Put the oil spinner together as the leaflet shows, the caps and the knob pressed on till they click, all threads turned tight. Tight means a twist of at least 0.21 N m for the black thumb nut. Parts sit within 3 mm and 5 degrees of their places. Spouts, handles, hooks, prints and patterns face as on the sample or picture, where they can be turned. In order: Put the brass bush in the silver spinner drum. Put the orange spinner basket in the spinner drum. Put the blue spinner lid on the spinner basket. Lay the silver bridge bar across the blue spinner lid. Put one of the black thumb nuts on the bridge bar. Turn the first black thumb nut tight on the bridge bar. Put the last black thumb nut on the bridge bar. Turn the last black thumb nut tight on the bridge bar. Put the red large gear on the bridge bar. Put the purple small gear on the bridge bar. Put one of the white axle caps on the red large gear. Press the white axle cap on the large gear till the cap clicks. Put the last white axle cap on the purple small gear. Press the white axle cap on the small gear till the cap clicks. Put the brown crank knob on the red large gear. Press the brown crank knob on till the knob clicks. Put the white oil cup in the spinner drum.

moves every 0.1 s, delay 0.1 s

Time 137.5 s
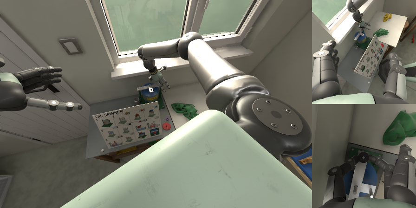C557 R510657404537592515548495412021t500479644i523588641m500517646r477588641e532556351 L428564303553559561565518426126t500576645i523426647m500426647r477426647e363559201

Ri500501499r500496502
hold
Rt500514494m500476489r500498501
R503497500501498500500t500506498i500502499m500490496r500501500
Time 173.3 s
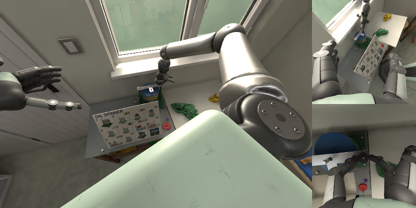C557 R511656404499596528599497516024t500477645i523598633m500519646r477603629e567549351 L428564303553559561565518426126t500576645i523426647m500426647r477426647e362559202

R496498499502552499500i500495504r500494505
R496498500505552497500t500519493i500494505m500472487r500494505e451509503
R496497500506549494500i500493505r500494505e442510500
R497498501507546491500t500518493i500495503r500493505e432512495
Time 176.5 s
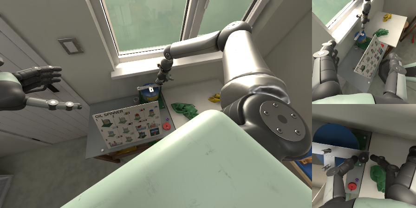C557 R511656404490596526587496549029t500476644i523602630m500522646r477600631e572547350 L428564303553559561565518426126t500576645i523426647m500426647r477426647e363559202

R499500498500517500500t500501499m500497499e494510502
R499499498500532500500t500507498i500496503m500489496r500500499
R498499498500546500500t500514495i500494505m500478491r500497502
R497499499501552499500t500519493i500494505m500474488r500495504
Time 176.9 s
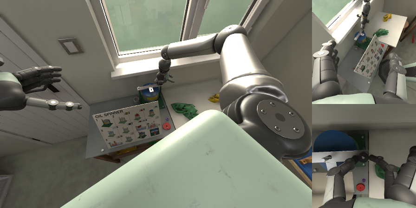C557 R511656404497596527597497523024t500478644i523602630m500519646r477600632e569550351 L428564303553559561565518426126t500576645i523426647m500426647r477426647e362559202

R496498499502553499500i500494505r500495504
R496498500504552498500t500520492i500494505m500474488r500496503e450508505
R497498500506550496500i500493505r500497502e446508502
R498498500507547492500i500493504m500473488e435508497
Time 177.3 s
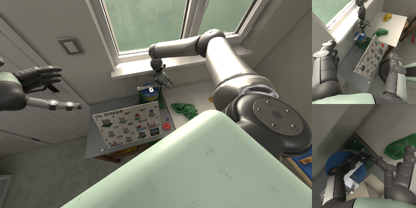C557 R510656404519595523585496447020t500480644i523594636m500517645r477592638e553554353 L428564303553559561565518426126t500576645i523426647m500426647r477426647e363559202

R499499501507543489500i500493504m500473487e424510489
R500498501506529492500i500493504r500498501
R501497500i500493504r500497501
R502497500501502500500t500518493i500493504r500497502
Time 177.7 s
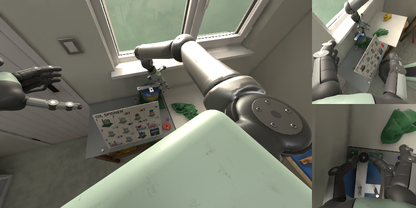C557 R510656404541590514540496409020t500480644i523586641m500518646r477589640e529557350 L428564303553559561565518426126t500576645i523426647m500426647r477426647e363559201

Ri500494503r500496502
Rr500495503
Rt500516494m500476490r500498501
R502497499501498499500t500507498i500501500m500490497r500501499e497496499
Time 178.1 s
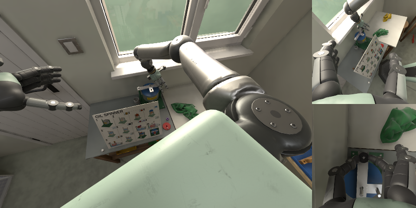C557 R510656404541590514539496408020t500480644i523579645m500518646r477583643e527558350 L428564303553559561565518426126t500576645i523426647m500426647r477426647e363559201

R502497499501495500500t500499500i500502499m500499500r500503498
R502497499500491501500m500501500
R502497499499486501500
R503498498494474506500t500499499m500500499
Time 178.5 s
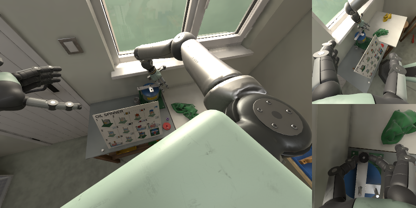C557 R510655404540590517545497411024t500478645i523580644m500520646r477585642e530555351 L428564303553559561565518426126t500576645i523426647m500426647r477426647e363559201

R504498497489462512500t500498500m500501500
R504498497490453510500t500497500m500502500e560486503
R504499497495449505500e549494499 Le500501504
R504500497498448502500m500501500e544501497
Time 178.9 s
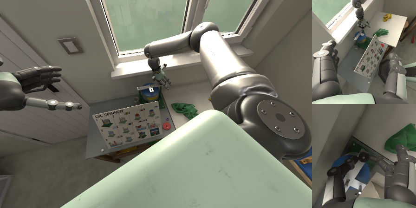C557 R510654404519595523584496446026t500477644i523580644m500520646r477586641e550548353 L428563303553559561565518426126t500576645i523426647m500426647r477426647e363559202

R503499499499447501500i500508496m500501500r500507496e540500495
R503501500499447500500i500515491m500502500r500511493
R503502501500448500500r500511492
R502502501500464501500i500512491r500508494
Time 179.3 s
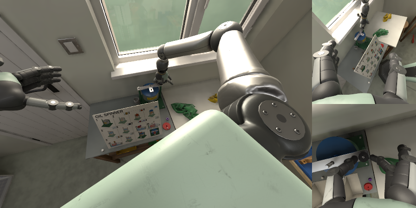C557 R511656404496596527595496530030t500476644i523590639m500522646r477594637e570547351 L428564303553559561565518426126t500576645i523426647m500426647r477426647e362559202

Ri500509493r500506495
R500499499500497500500r500505496
Ri500504496
Rt500499500i500502498r500502498
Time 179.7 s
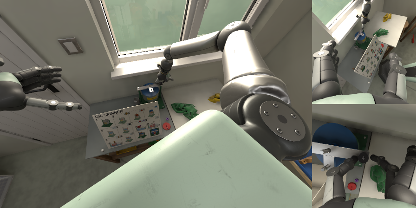C557 R511656404489596525586496551030t500475644i523600631m500523646r477601631e572547350 L428564303553559561565518426126t500576645i523426647m500426647r477426647e362559202

Rt500500501i500502498
R501499499500503500500t500503500m500496500
R501499499500505500500t500504500
R500499498500509500500t500505500m500496500e498508501
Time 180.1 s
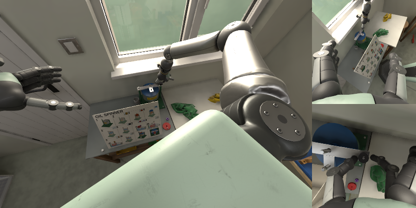C557 R511656404490596526587496549030t500476645i523602629m500523646r477602629e572547350 L428564303553559561565518426126t500576645i523426647m500426647r477426647e362559202

R500499498500514500500t500501500m500499500
R500499498500528500500t500506498i500498502m500491497r500497503
R498499498501543500500t500513495i500496504m500480492r500494505
R497499499501550500500t500519492i500494505m500473487r500494505
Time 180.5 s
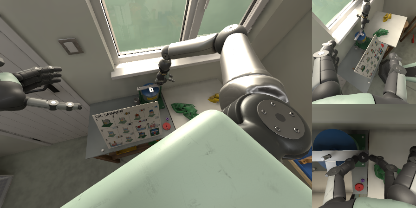C557 R511656404496596527596497526024t500478645i523602629m500519646r477602629e569550351 L428564303553559561565518426126t500576645i523426647m500426647r477426647e362559202

R496498500501552499500i500494505r500494505
R496498500503553498500t500520492i500494505m500473487r500494505e451506505
R497498501505552497500i500494505m500474488r500494505
R498497502507549493500i500493505r500494504
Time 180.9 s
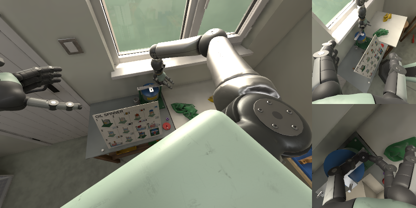C557 R510656403517596524588496453020t500480644i523596635m500517645r477596635e554553353 L428564303553559561565518426126t500576645i523426647m500426647r477426647e363559202

R500498502508546489500t500518493i500493504m500473487r500496503e427511491
R501498502507534491500
R502496501504517495500t500516494i500494503m500476489r500496502e465505492
Rt500517493i500493504m500473487r500499501
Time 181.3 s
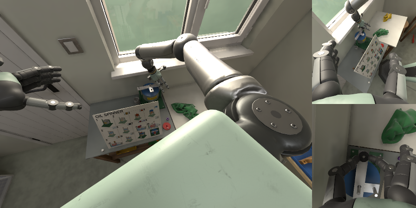C557 R510656404540591515542496409019t500481644i523588640m500518645r477590639e530557351 L428564303553559561565518426126t500576645i523426647m500426647r477426647e363559202

Ri500493504r500499500
Ri500494503r500498501
R502499498500500500500
Ri500497501r500496502
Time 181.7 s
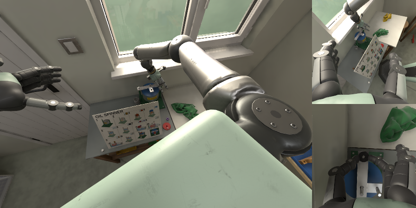C557 R509656404541590513538496408020t500480644i523581644m500517645r477587641e527557350 L428564303553559561565518426126t500576645i523426647m500426647r477426647e363559201

hold
Rt500518493r500496502
R501499498500500500500
Rr500497502
R502499499
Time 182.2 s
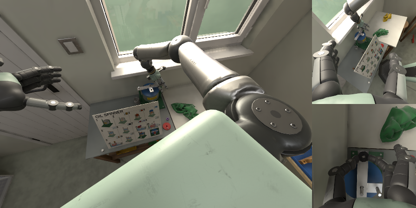C557 R509656404542590513537496407019t500480644i523577645m500517645r477582643e526558350 L428564303553559561565518426126t500576645i523426647m500426647r477426647e363559201

hold
R501499498500500500500m500474488r500500499
hold
hold
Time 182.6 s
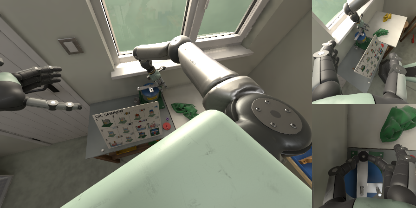C557 R509656404542590513537496407019t500480644i523577645m500516645r477580644e526558350 L428564303553559561565518426126t500576645i523426647m500426647r477426647e363559202

Rr500498501
Rt500515494m500479491
R503497500500497500500t500506498m500492497r500499500
R504496500500494500500t500499500m500500501r500501499
R504496500501490500500m500500499
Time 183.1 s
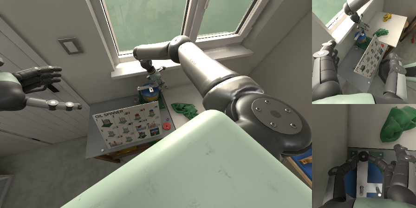C557 R509656404541590514539496408020t500480644i523577645m500517646r477579645e527557350 L428564303553559561565518426126t500576645i523426647m500426647r477426647e363559201

R504496500500485501500t500499500m500500499
R505497499494473507500
R505497499489460513500t500497500m500501500
R505498498490452510500m500501500
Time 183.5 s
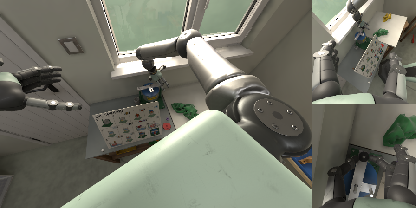C557 R510655404533592520561495421024t500478644i523577645m500520646r477580644e538552353 L428564303553559561565518426126t500576645i523426647m500426647r477426647e363559202

R505499497495449504500e546493499
R503500497499447501500t500499500e544499496
R502500499500448501500e541501494
R503500500500447501500i500509495m500502500r500508496
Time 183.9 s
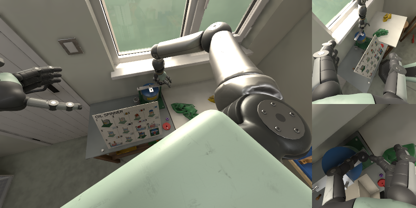C557 R510656403508596527599496484028t500475645i523577645m500520646r477580644e560548352 L428564303553559561565518426126t500576645i523426647m500426647r477426647e362559201

R503501501500450501500i500514492m500502501r500512493
R502501501500467500500i500514492m500502501r500517490
R501500500500488500500t500499500i500516490m500502501r500514490
Ri500512492
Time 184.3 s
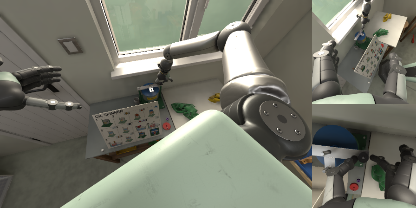C557 R511656404490596526588496548030t500475645i523589639m500522646r477591638e571547350 L428563303553559561565518426126t500576645i523426647m500426647r477426647e362559202

R500499499500500500500i500509493r500504496
hold
Rt500501500i500502498m500498500r500506495
R502499499500502500500t500504500m500495500
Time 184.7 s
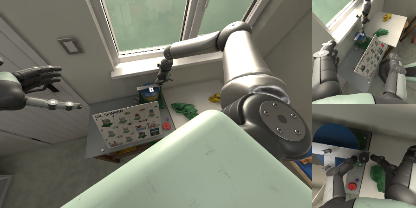C557 R511656404489596526586496550031t500475645i523601631m500523647r477597634e572547350 L428564303553559561565518426126t500576645i523426647m500426647r477426647e363559202

R502500499500504500500m500495500
R501500498500509500500t500504500
R500499498500515500500t500503499i500502498m500494498
R499499498500528500500t500510497i500499501m500485494r500497502
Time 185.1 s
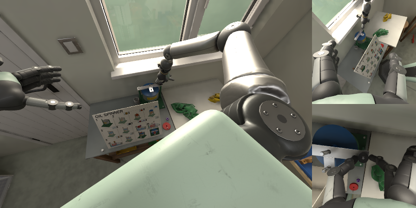C557 R511656404491596526590497544025t500477645i523600631m500519647r477602630e572547350 L428563303553559561565518426126t500576645i523426647m500426647r477426647e362559202

R498499498500543499500t500516494i500496503m500476489r500494505
R497499499500551499500t500518493i500493505m500475488r500494505
R497498500501553499500t500519492i500493505m500475488r500494505
R497498501504553498500t500520492i500493505m500473487r500494505
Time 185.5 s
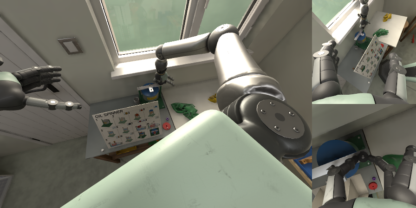C557 R511656404506596526599497489021t500478644i523596635m500516646r477598633e562550352 L428563303553559561565518426126t500576645i523426647m500426647r477426647e362559202

R497498501506552496500i500493504r500493505
R498498501508549493500i500493504r500493505e436508499
R500499502508547489500i500493504r500496503e422507490
R501497502506532491500i500493504r500496502
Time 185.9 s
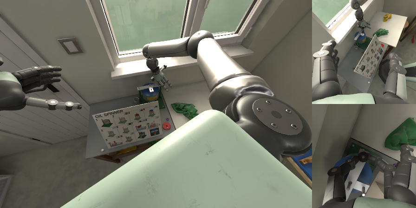C557 R510656404529594519564496423020t500479644i523587640m500516646r477590639e542555353 L428564303553559561565518426126t500576645i523426647m500426647r477426647e363559202

R502497501504514496500i500493504r500499501e471505494
hold
Rt500517493m500473487r500498501
R502499499500500500500m500474488r500499500
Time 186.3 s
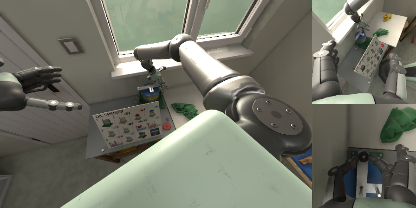C557 R510656404541590514539497408020t500479644i523580644m500517646r477588641e528556350 L428564303553559561565518426126t500576645i523426647m500426647r477426647e363559201

R502499499
Ri500499500r500498501
Rr500495502
hold
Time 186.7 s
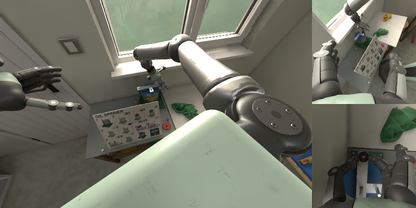C557 R509657404541590514539496408020t500479644i523579645m500517646r477586641e527557350 L428564303553559561565518426126t500576645i523426647m500426647r477426647e363559201

R501499499r500496502
Rr500496502
hold
hold
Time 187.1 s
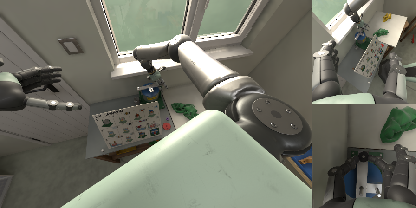C557 R509657404541590514539496408020t500479644i523578645m500517646r477581644e526557350 L428564303553559561565518426126t500576645i523426647m500426647r477426647e363559202

R503497499500498500500t500510497m500484494r500499500
R504496500500494500500t500502499m500497499r500501499
R504496500500490500500t500499500m500501500r500502499
R504496499499485502500
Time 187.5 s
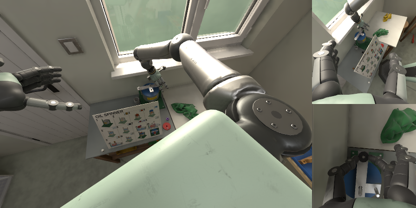C557 R510656404541590515543496410022t500479644i523578645m500518646r477578645e528556350 L428564303553559561565518426126t500576645i523426647m500426647r477426647e363559201

R505496499494472508500t500499500
R505498498489459513500m500499500
R505499498491451509500t500497500m500501500e558489502 Le500500502
R504499497496448504500m500502500e550500499
